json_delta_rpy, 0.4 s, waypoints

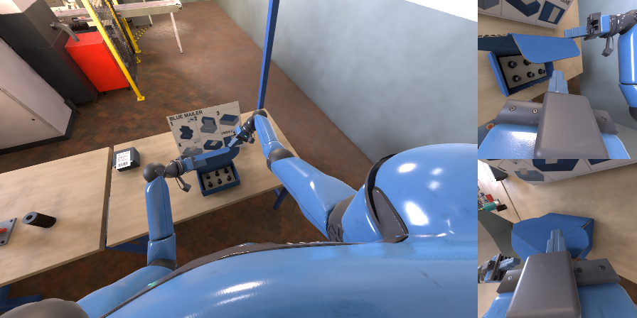R 654 -146 168, -4 71 -71, 3 -71 -71, 0. L 532 18 248, 37 -71 -60, -30 -70 65, 0. Base. Head -17 56. Camera 98 -21 881, 53 -16 -83, -29 -96 0

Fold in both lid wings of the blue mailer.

{"right": {"position": {"x": -12.9, "y": -64.6, "z": -12.3}, "rotation": {"roll": 0.5, "pitch": -9.7, "yaw": 0.0}}, "left": {"position": {"x": 29.9, "y": 88.6, "z": -14.3}, "rotation": {"roll": -1.2, "pitch": 7.7, "yaw": -0.8}}, "base": {"forward": 0.0, "left": -0.1, "turn_left": 0.0}, "head": {"pan": 0.1, "tilt": 0.0}}
